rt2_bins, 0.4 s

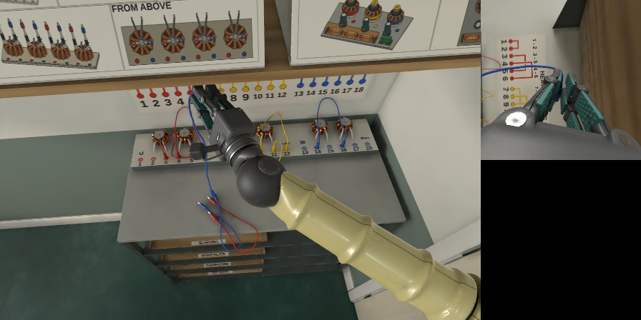R 711 -65 539, 77 64 -2, 23 -26 94, 11. Base. Camera 302 -233 965, 53 13 -84, 20 -98 -3

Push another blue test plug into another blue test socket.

0 128 128 128 128 128 128 239 128 128 128
